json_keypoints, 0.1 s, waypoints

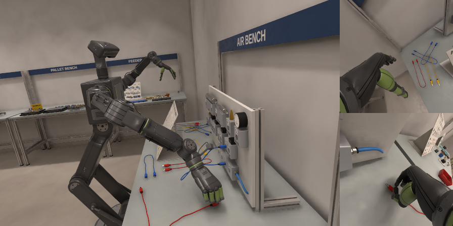R 526 -580 24, 9 -1 -100, 49 -87 5, 0, tips 17 35 106, 19 50 107, 6 43 74, -10 40 66, -21 39 60. L 405 448 412, -1 0 -100, -100 1 1, 96, tips 15 12 123, 21 -106 124, 4 -106 125, -13 -107 122, -28 -104 102. Base. Camera 398 -1228 554, 0 97 -25, 99 -2 -11
{"right": {"points": [515.5, -578.9, 143.5, 521.5, -571.5, 23.4, 531.2, -588.9, 24.5], "thumb": [17.4, 34.7, 106.3], "index": [19.3, 50.5, 107.5], "middle": [6.4, 43.5, 74.3], "ring": [-9.7, 40.1, 66.3], "little": [-21.3, 39.2, 59.7]}, "left": {"points": [405.5, 448.2, 532.2, 346.7, 447.9, 412.6, 462.7, 447.3, 411.8], "thumb": [15.0, 12.0, 123.1], "index": [21.1, -105.6, 124.2], "middle": [4.0, -106.2, 125.3], "ring": [-12.5, -106.9, 121.5], "little": [-28.1, -104.4, 102.2]}, "base": [0.0, 0.0, 0.000]}

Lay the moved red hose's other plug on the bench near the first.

{"right": {"points": [515.7, -579.7, 143.5, 521.6, -572.2, 23.5, 531.3, -589.6, 24.6], "thumb": [17.4, 34.8, 106.3], "index": [18.2, 56.0, 107.5], "middle": [6.0, 43.5, 74.4], "ring": [-9.8, 40.5, 66.5], "little": [-21.5, 39.9, 58.3]}, "left": {"points": [405.7, 448.7, 532.5, 346.8, 448.3, 412.9, 462.8, 447.7, 412.1]}, "base": [-0.4, 0.3, 0.000]}
